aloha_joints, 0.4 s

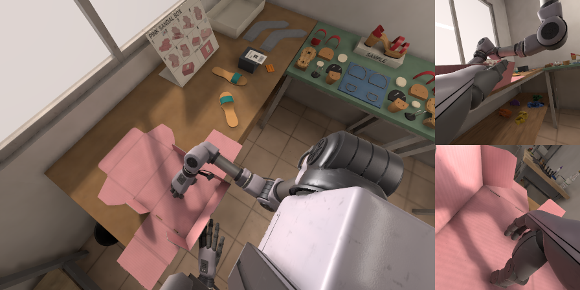R joints -5 -6 103 -149 92 101, 350 -35 837, 0 1 -100, 15 99 1, 73, tips 17 3 124, 24 90 126, 5 92 125, -15 92 122, -37 92 108. L joints -47 4 93 -78 67 74, 108 52 819, 0 -75 -67, -61 53 -59, 28, tips 55 -104 74, 30 -140 101, 5 -154 102, -20 -147 94, -44 -123 84. Torso joints 503. Base. Camera 191 -47 1591, 20 -30 -93, -83 -56 0
[-0.819, 0.078, 1.632, -1.358, 1.171, 1.300, 0.29, 0.055, -0.104, 0.074, 0.030, -0.140, 0.101, 0.005, -0.154, 0.102, -0.020, -0.147, 0.094, -0.044, -0.123, 0.084, -0.083, -0.103, 1.790, -2.599, 1.598, 1.755, 0.76, 0.017, 0.003, 0.124, 0.024, 0.090, 0.126, 0.005, 0.092, 0.125, -0.015, 0.092, 0.122, -0.037, 0.092, 0.108, 0.503, 0.000, 0.000, 0.000]

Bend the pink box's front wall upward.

[-0.755, 0.231, 1.398, -1.166, 1.297, 0.979, 0.29, 0.055, -0.104, 0.074, 0.031, -0.143, 0.097, 0.005, -0.154, 0.102, -0.021, -0.149, 0.092, -0.044, -0.122, 0.085, -0.091, -0.098, 1.769, -2.602, 1.579, 1.742, 0.76, 0.016, 0.004, 0.124, 0.024, 0.091, 0.126, 0.005, 0.091, 0.125, -0.015, 0.092, 0.122, -0.037, 0.092, 0.108, 0.503, 0.000, 0.000, 0.000]
